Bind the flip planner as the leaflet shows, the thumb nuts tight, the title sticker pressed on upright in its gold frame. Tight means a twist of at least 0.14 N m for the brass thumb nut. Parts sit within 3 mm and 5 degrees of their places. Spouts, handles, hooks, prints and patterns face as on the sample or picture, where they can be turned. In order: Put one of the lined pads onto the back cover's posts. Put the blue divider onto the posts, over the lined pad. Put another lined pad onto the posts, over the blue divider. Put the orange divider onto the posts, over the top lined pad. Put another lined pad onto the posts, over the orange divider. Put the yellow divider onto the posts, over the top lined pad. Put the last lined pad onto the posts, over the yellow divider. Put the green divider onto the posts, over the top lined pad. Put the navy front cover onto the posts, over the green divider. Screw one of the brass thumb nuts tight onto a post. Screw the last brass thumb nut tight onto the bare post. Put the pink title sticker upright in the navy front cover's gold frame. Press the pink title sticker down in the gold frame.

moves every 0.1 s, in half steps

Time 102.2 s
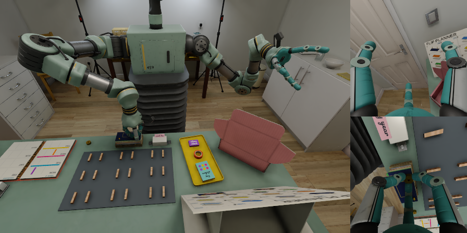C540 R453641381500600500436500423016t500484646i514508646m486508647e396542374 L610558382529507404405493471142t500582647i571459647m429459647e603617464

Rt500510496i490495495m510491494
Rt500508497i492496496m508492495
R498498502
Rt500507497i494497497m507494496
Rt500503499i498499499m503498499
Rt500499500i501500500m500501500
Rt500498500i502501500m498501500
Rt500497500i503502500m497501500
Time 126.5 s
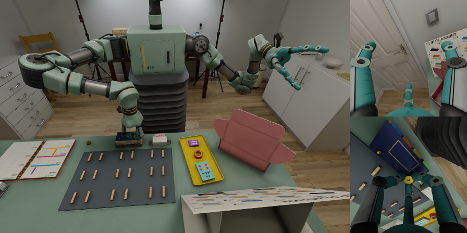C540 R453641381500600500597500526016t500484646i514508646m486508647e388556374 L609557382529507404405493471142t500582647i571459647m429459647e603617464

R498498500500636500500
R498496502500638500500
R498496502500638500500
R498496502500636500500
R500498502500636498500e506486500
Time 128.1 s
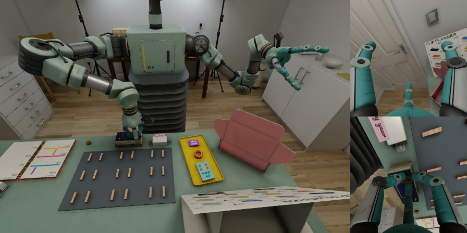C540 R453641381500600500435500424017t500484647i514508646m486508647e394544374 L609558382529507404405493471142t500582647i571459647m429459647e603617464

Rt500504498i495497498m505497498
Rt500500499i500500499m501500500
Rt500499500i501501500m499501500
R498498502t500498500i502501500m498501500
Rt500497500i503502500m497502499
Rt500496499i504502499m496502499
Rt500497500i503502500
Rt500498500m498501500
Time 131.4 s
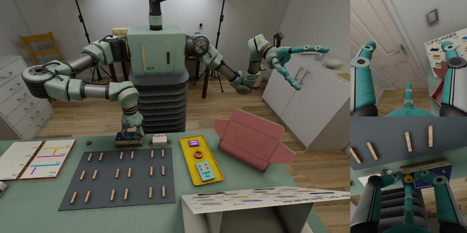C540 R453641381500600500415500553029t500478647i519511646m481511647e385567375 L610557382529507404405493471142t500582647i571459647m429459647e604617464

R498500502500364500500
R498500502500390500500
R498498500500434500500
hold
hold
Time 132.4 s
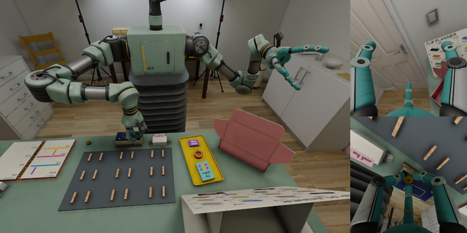C540 R453641381500600500401500484021t500482647i516509647m484509647e384571376 L609557382529507404405493471142t500582647i571459647m429459647e604617464

Rt500501500i496498500
Ri496497500m500500499
Rt500507497i493496497m508496496
Rt500513494i487492492m515492492
R498498504500508498500m515491492
R498498504500548498500
R498498502500592500500
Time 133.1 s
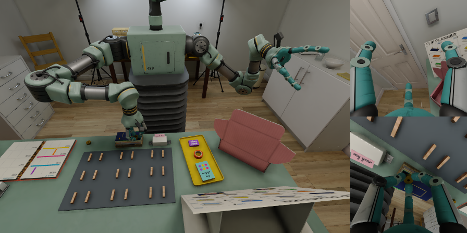C540 R453641381500600500400500493017t500484647i514507646m486509646e384571376 L609558381529507404405493471142t500582647i571459647m429459647e604617464

R498498500500622500500i487494493m513491493e506486498
R500498502500632500500t500512494i485494492m513490492
R500498502498634500500t500513494i483493491m514489491
R498498502500634500500t500515493i482491489m516487489
R498496502500634500500i481491489m517487489
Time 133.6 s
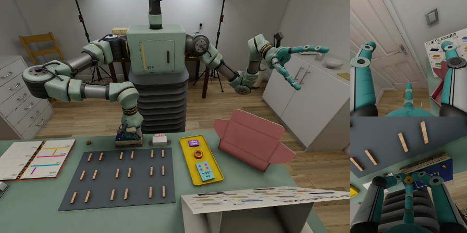C540 R453641381500600500441500581016t500484646i514507646m487509646e385566375 L609558382529507404405493471142t500582647i571459647m429459647e603617464

R498496502500636500500i481491488
R498498502500636500500
R498498502500634500500
R498496502500634500500
R498496502500634500500t500513494i484493491m514488491
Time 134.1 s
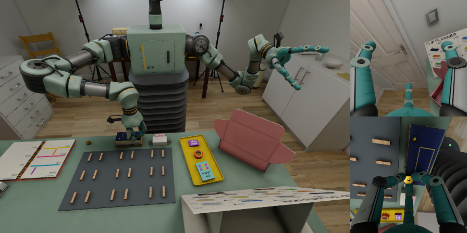C540 R453641381500600500541500591016t500484646i514507646m487509646e387560375 L609557382529507404405493471142t500582647i571459647m429459647e603617464

R500496500500636500500t500511495i486495493m511489493
R500496500500628500500
R500498500500588500500t500511495m510489493
Ri484495492m511488493
Rt500513494i482494491m513487492
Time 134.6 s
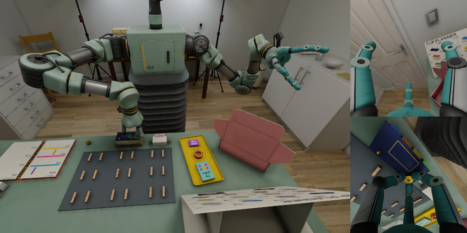C540 R453641381500600500594500533016t500484647i515507646m487509646e389556374 L609557382529507404405493471142t500582647i571459647m429459647e603617464

R498496502500502498500t500515492i480493489m514486490
Rm515486489
hold
R498498502500508500500
R498496502500548500500
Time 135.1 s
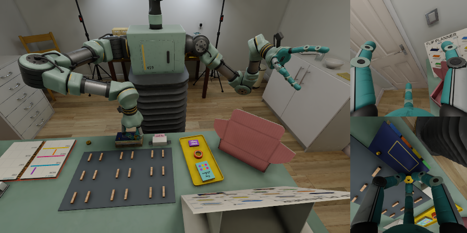C540 R453641381500600500595500531016t500484646i515507646m487509646e388556374 L609557382529507404405493471142t500582647i571459647m429459647e603617464

R498496502500586500500
R500496502500580500500
Rt500513494i482495491m511486492
Rt500514493i480495489m513485490
Rt500515492i479494488
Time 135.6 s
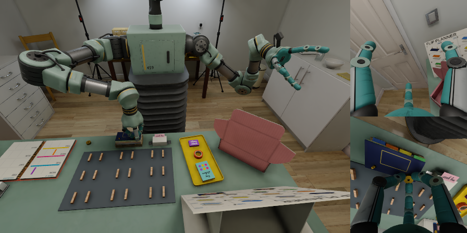C540 R453641381500600500599500490016t500484646i515507646m487508646e389553374 L609557382529507404405493471142t500582647i571459647m429459647e603617464

hold
R498496502500506500500
R498496502500536500500e500500500
R498496500500572500500
R500498500500594500500
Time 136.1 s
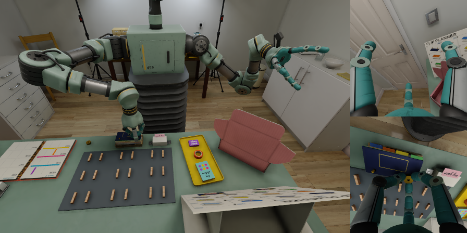C540 R453641381500600500596500471016t500484646i514507646m487508646e389553374 L609558382529507404405493471142t500582647i571459647m429459647e603617464

R500498502500596500500i479495489m514484490
R498496502500566500500
R498496502500534498500
hold
hold
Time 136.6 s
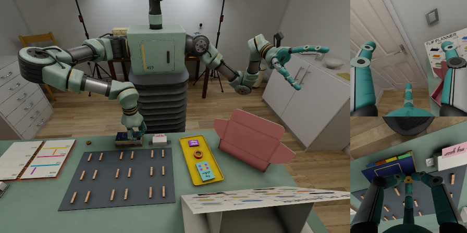C540 R453641381500600500573500432016t500484646i514507646m487508646e390551374 L609557382529507404405493471142t500582647i571459647m429459647e603617464

hold
R500496502500530500500
R500496502500554500500
R500496502500550500500t501515492i479496489m514483489
R498496502500526500500
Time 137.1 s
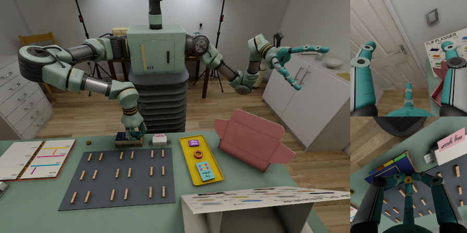C540 R453641381500600500556500417016t500484646i514507646m487508646e391550374 L609557382529507404405493471142t500582647i571459647m429459647e603617464

hold
hold
Rt501512494i485495492m511487492
Rt500504499i494499498m504495498
Rt500499500i501500500m499500500
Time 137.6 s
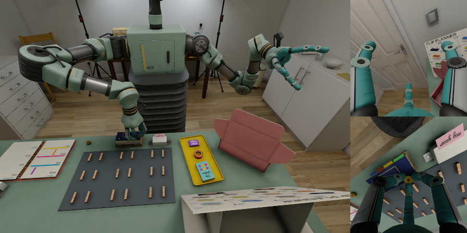C540 R453641381500600500553500415017t500483647i515507646m486509647e391550374 L609557382529507404405493471142t500582647i571459647m429459647e603617464

Rt500498500i501501500m498501500
Rt500497499i502502499m497501499
Rt500496499i503503499m496501499
Rt500493500i506505500m493503500
hold
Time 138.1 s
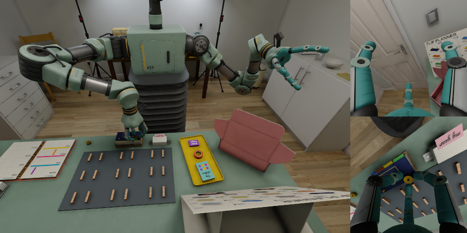C540 R453641381500600500553500415030t500476646i520511646m480511646e391549374 L610558382529507404405493471142t500582647i571459647m429459647e603617464

hold
hold
R498496502
R498482502
R494464502500498500500
R476456500500486500500
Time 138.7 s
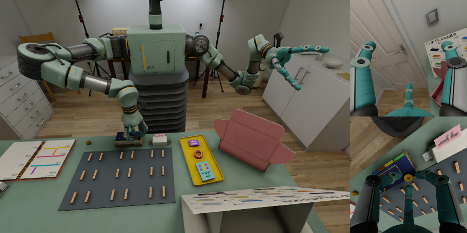C540 R453638381500600500553500415036t500474647i522512646m478513647e391547374 L609558382529507404405493471142t500582647i571459647m429459647e603617464

R450460500500470500500
R420478500500454500500
R398496500500442500500
R386508500500434500500
R386512500500432500500
